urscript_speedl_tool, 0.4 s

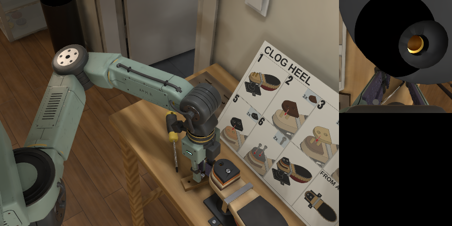R 83 848 540, 7 100 -6, -67 0 -74, 21. Base. Camera 1691, 0 75 66, 100 0 0

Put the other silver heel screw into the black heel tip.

speedl(in_tool([0.000, 0.000, 0.006, 0.00, 0.00, 0.00]), a=5)
rq_move(210)
set_base([0.000, 0.000, 0.000])
